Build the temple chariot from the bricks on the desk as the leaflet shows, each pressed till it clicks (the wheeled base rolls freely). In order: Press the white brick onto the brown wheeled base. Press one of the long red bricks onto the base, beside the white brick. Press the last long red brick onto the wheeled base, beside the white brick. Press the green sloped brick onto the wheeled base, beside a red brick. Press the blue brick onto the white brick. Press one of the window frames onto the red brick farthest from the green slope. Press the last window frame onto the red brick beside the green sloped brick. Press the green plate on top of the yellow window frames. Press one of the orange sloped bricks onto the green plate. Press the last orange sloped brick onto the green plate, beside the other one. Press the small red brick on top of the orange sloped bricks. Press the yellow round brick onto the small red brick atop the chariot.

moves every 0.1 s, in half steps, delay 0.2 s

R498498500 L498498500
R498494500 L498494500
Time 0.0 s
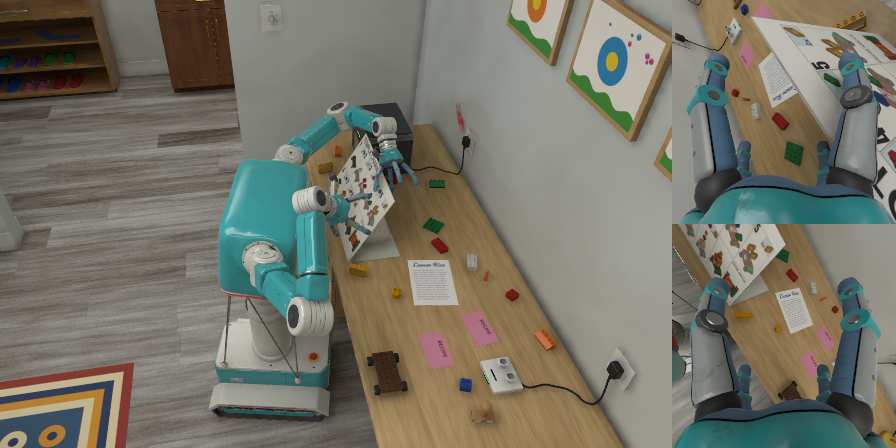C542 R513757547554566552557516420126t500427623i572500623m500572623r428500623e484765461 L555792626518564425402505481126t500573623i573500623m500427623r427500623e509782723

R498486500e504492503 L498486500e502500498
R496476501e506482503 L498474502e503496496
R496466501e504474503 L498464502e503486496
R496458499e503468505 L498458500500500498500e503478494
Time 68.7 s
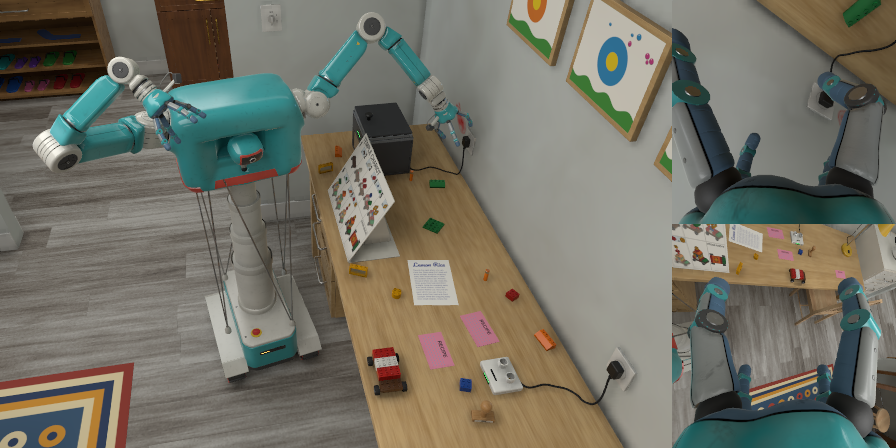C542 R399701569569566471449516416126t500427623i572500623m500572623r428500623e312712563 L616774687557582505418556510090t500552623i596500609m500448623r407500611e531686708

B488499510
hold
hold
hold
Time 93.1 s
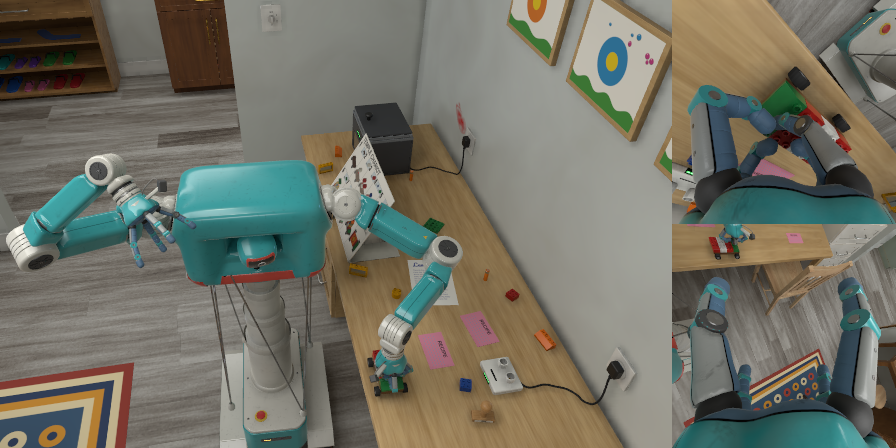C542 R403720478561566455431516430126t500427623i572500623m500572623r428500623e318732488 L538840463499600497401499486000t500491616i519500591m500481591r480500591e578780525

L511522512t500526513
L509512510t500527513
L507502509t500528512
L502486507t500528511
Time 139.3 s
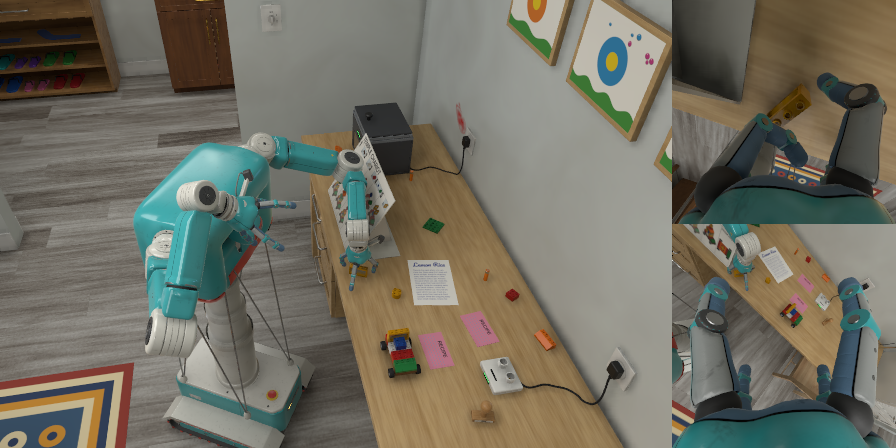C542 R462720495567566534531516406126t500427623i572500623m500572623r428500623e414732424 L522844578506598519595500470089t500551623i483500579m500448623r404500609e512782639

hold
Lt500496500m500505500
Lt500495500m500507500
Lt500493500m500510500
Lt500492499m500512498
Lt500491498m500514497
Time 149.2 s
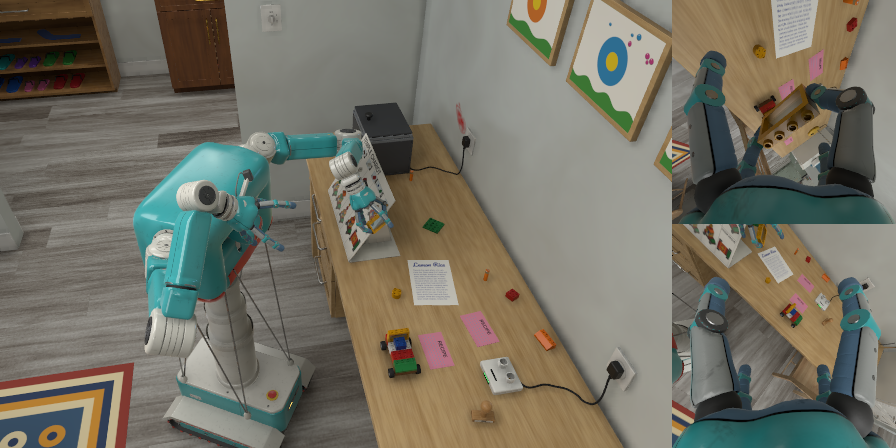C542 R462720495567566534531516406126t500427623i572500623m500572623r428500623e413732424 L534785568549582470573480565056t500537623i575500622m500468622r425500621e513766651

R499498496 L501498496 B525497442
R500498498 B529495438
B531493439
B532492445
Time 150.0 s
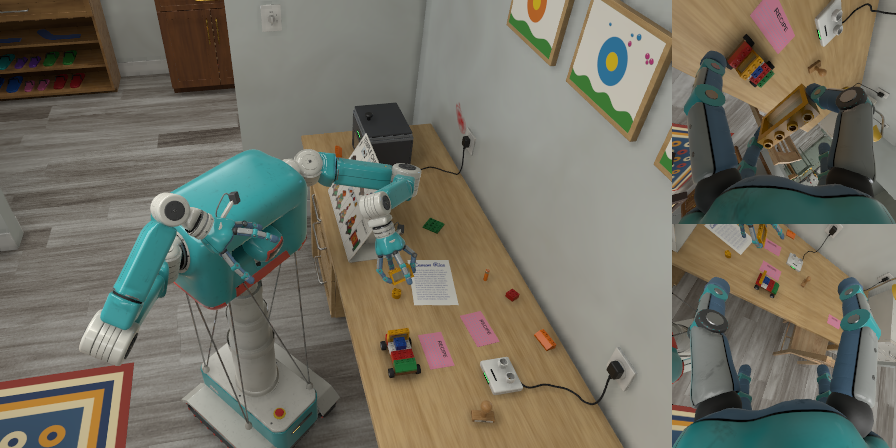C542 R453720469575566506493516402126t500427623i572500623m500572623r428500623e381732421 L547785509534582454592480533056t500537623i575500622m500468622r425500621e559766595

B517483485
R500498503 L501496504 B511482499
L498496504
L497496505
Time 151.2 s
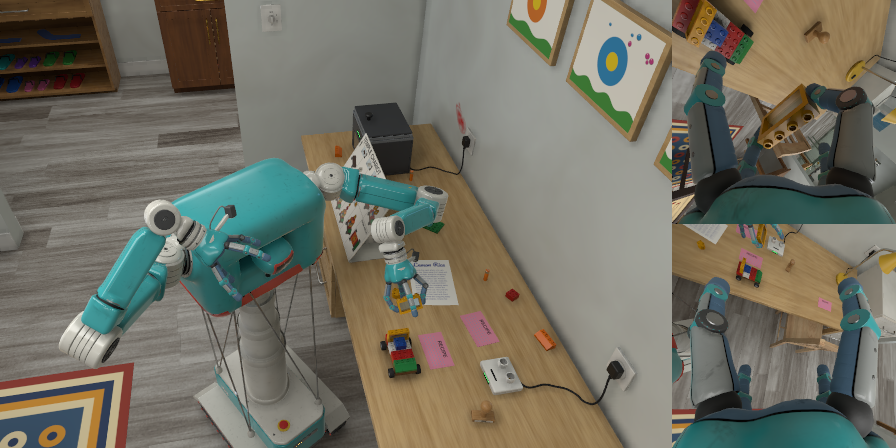C542 R451720458575566496481516403126t500427623i572500623m500572623r428500623e374732420 L550786486528582450596480521056t500537623i575500622m500468622r425500621e573766570

L501532502513500508500 B500500500
L503570500529498515500
L506594495538498521500
L504596499540498523500
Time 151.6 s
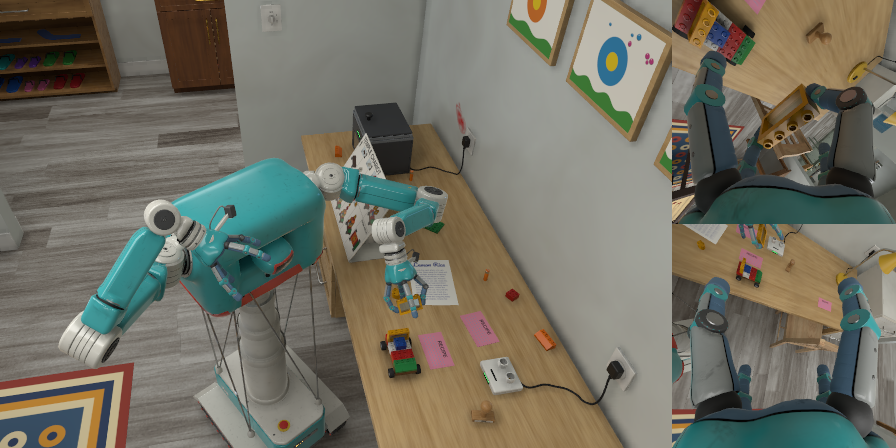C542 R451720458575566496481516403126t500427623i572500623m500572623r428500623e374732420 L550788486526584453596481520056t500537623i575500622m500468622r425500621e573767569

L503594500538500521500
R498498501 L505588496536500518500
L505574496529498516500
L502554499521498512500
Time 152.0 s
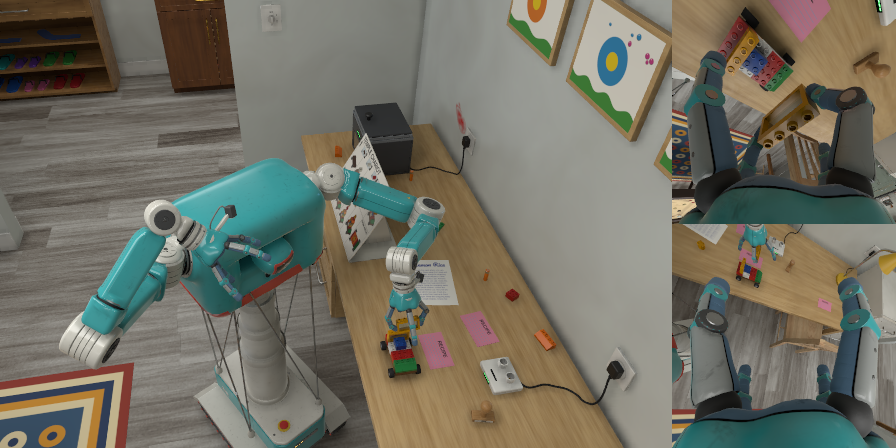C542 R451720458575566496481516403126t500427623i572500623m500572623r428500623e374732420 L551808487513596477598491518056t500537623i575500622m500468622r425500621e569774563

L500526503512500506500
hold
L500496500
hold
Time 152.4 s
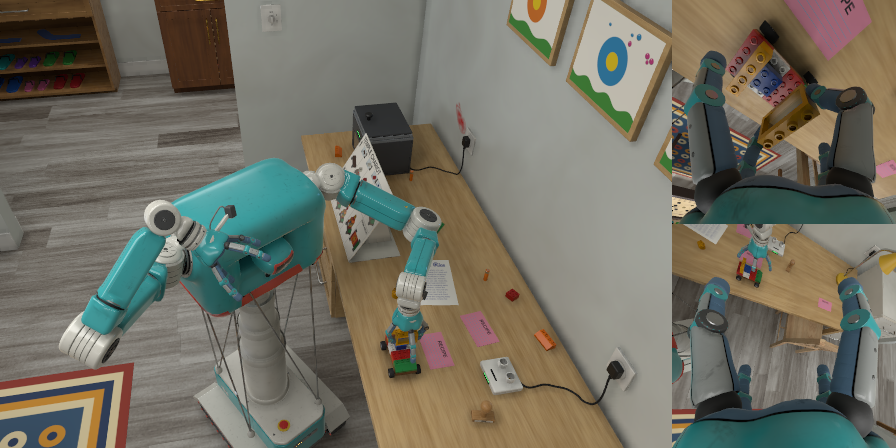C542 R451720458575566496481516403126t500427623i572500623m500572623r428500623e374732420 L551823487502600498598498517056t500537623i575500622m500468622r425500621e566779558

L498498501
L491500502500500500500
L488502501501500502500
L491508502
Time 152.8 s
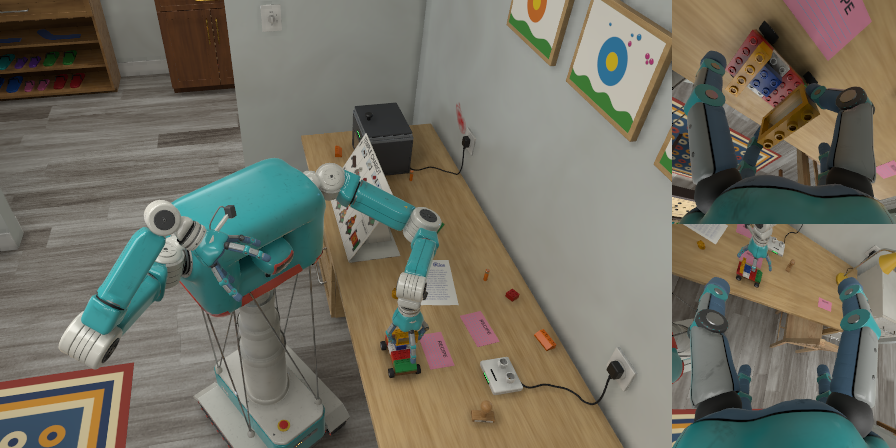C542 R451720458575566496481516403126t500427623i572500623m500572623r428500623e374732420 L551823487502600498599498517056t500537623i575500622m500468622r425500621e566779558

L497518502
L500524503
L500524503
L498524501
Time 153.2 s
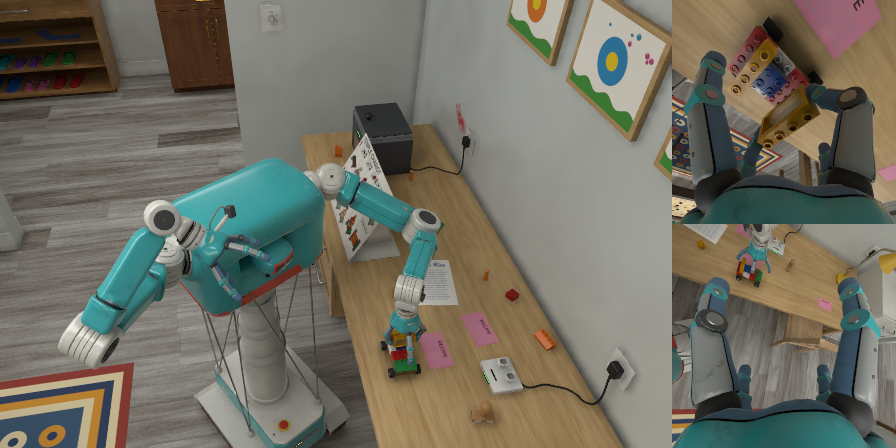C542 R451720458575566496481516403126t500427623i572500623m500572623r428500623e374732420 L549825487502600499599499517056t500537623i575500622m500468622r425500621e566780557

L500524500
L500518503
L498512504
L498510504
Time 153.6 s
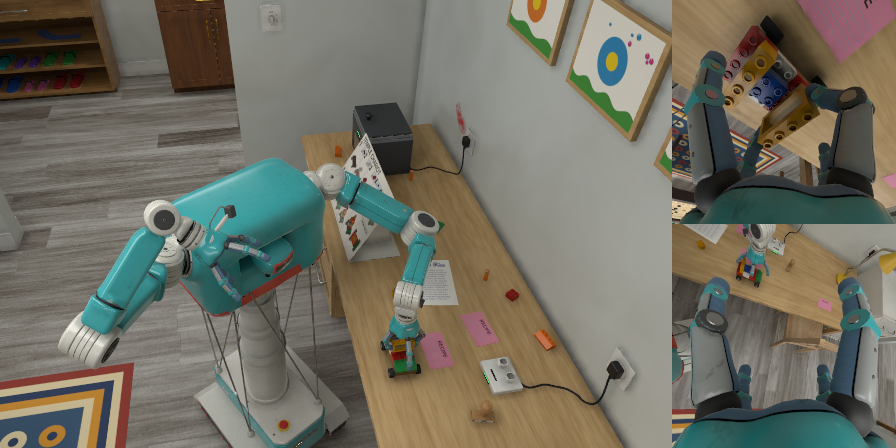C542 R451720458575566496481516403126t500427623i572500623m500572623r428500623e374732420 L550832487502600499599499517056t500537623i575500622m500468622r425500621e565783558

L498508501
L500504500
L500502500
hold
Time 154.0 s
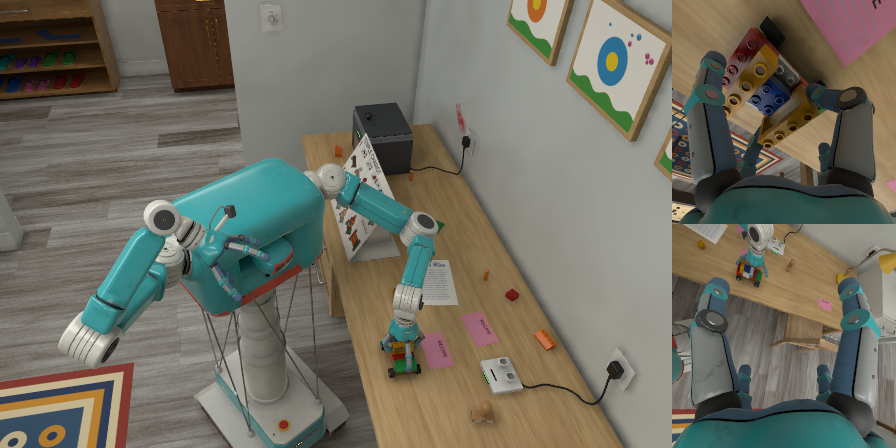C542 R451720458575566496481516403126t500427623i572500623m500572623r428500623e374732420 L549835487502600499599499517056t500537623i575500622m500468622r425500621e565784559

hold
L500496503
L498494504
hold
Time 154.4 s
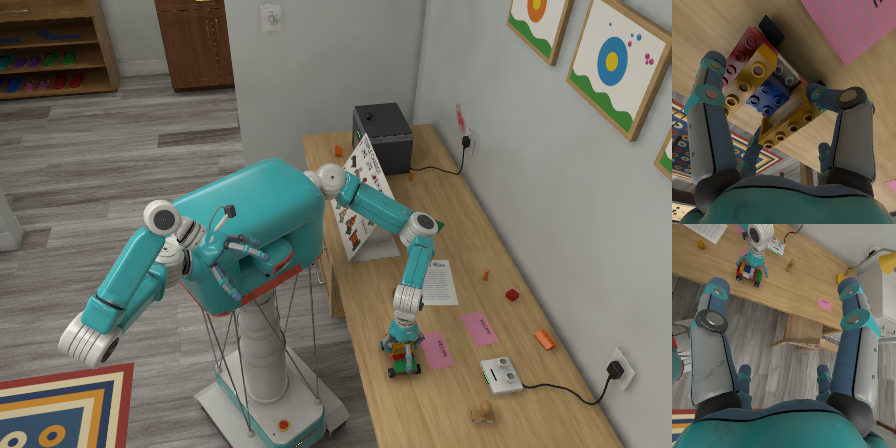C542 R451720458575566496481516403126t500427623i572500623m500572623r428500623e374732420 L550835487501600498599499517056t500537623i575500622m500468622r425500621e565784558

L500496503
L500500503
L498502501
L500502500
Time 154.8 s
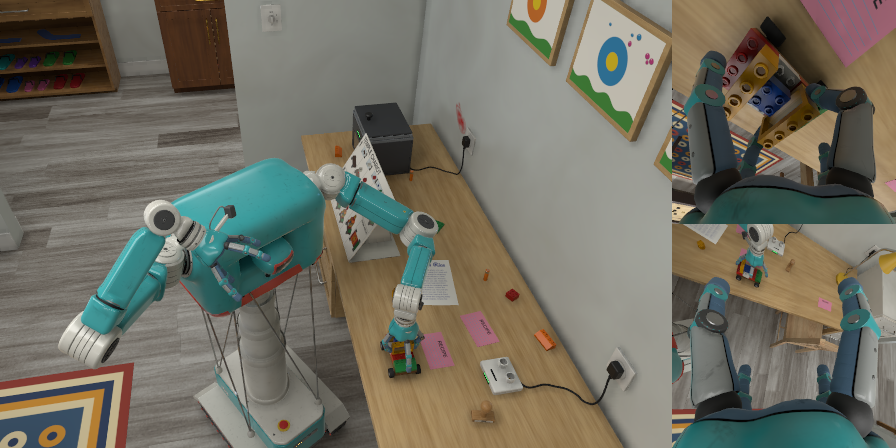C542 R451720458575566496481516403126t500427623i572500623m500572623r428500623e374732420 L549835487502600499599499517056t500537623i575500622m500468622r425500621e565784559

hold
hold
hold
L498506501
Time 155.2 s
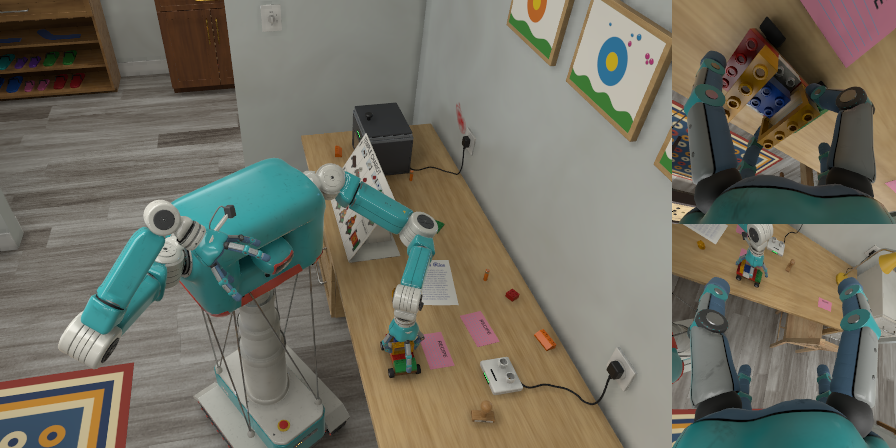C542 R451720458575566496481516403126t500427623i572500623m500572623r428500623e374732420 L549836487502600498599499517056t500537623i575500622m500468622r425500621e565785559

L498512501
L500516503500500500500
L500522503
L500520503
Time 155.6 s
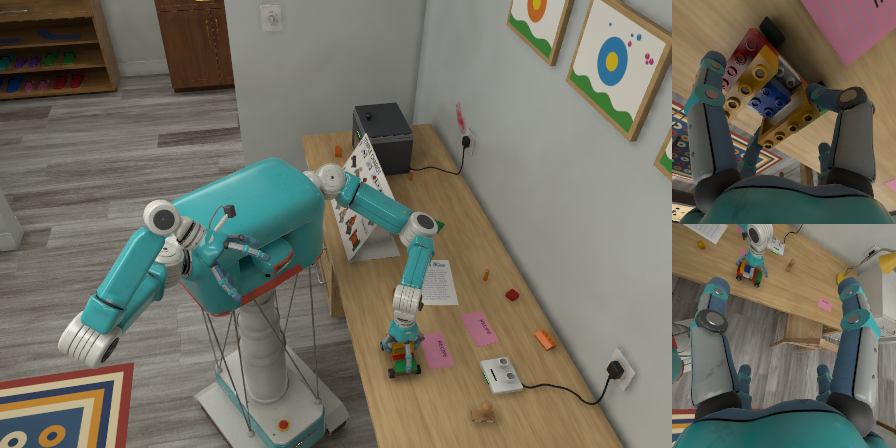C542 R451720458575566496481516403126t500427623i572500623m500572623r428500623e374732420 L549836487502600498599498517056t500537623i575500622m500468622r425500621e565785559

L498522504
L499522506
hold
hold
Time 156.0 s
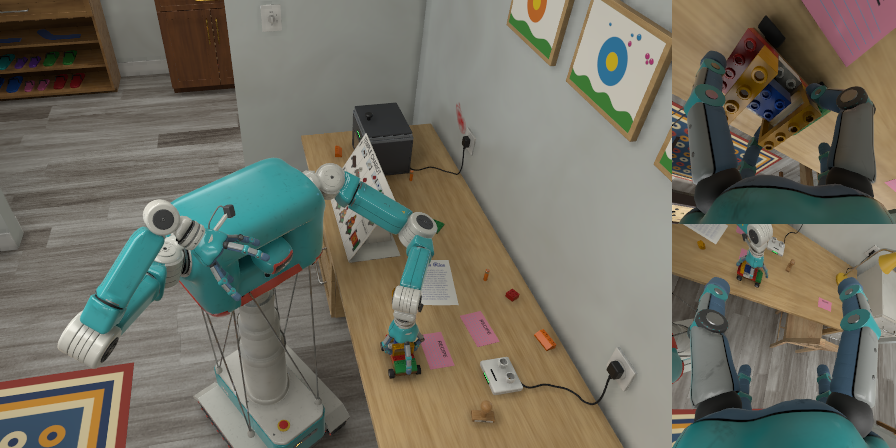C542 R451720458575566496481516403126t500427623i572500623m500572623r428500623e374732420 L549837487502600497599498517056t500538622i575500622m500468622r425500621e564785559

hold
L499514506
L499508506
L501504504
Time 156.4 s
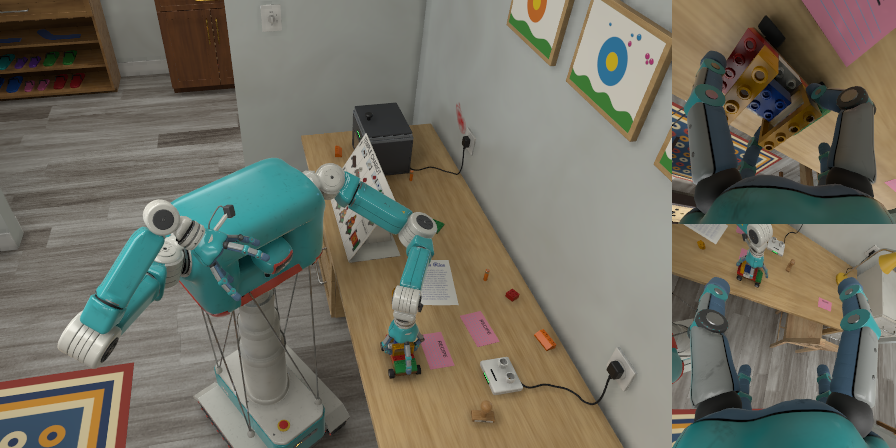C542 R451720458575566496481516403126t500427623i572500623m500572623r428500623e374732420 L549837487502600497599498517056t500538622i575500622m500468622r425500621e564785559

L500500503
L500500503
hold
hold
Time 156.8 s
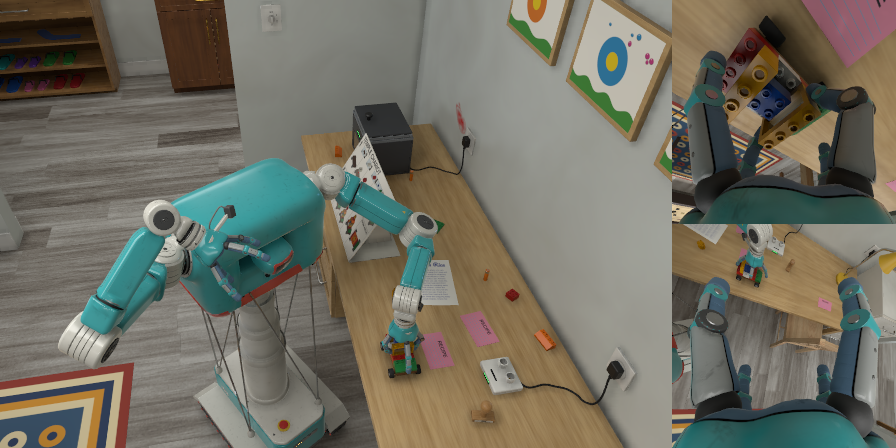C542 R451720458575566496481516403126t500427623i572500623m500572623r428500623e374732420 L549837487502600498599498517056t500538622i575500622m500468622r425500621e565785559

Lt500468488i501500499m500544474r499500500
Lt500484497i507500497m500529490r494500498
Lt500503505i512500494m500497506r486500493
Lt500527503i515500491m500470504r486500492
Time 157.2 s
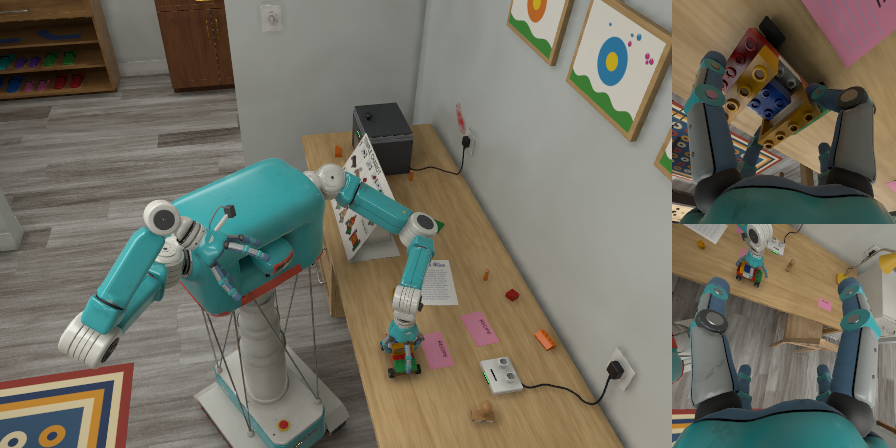C542 R451720458575566496481516403126t500427623i572500623m500572623r428500623e374732420 L549837487502600498599499517056t500538622i575500622m500468622r424500621e565785559

Lt500532499i511500492m500461499r489500492
Li509500493
Li507500494m500482496r497500497
hold
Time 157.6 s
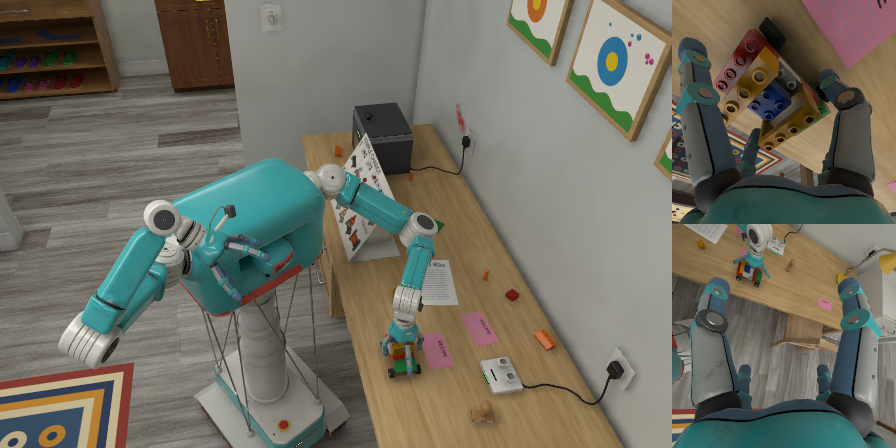C542 R451720458575566496481516403126t500427623i572500623m500572623r428500623e374732420 L549837487502600498599499517088t500554627i588500615m500453628r411500615e564785559

Lt500502499m500497499
hold
L498476501496500498500t500490500m500508500r494500494
L497440502492500496500t500487500m500512500
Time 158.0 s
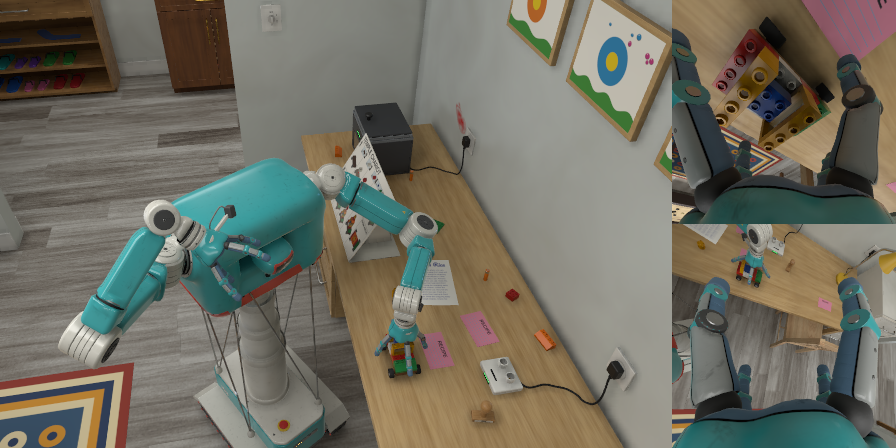C542 R451720458575566496481516403126t500427623i572500623m500572623r428500623e374732420 L549837487502600498599499517126t500572623i596500609m500427623r410500614e564785559

L492426513480500490500t500488500m500511500
L483440530463500481500t500492499m500510499
L479458541454500475500t500495500m500510499
L479468541452500473500t500495500m500504500
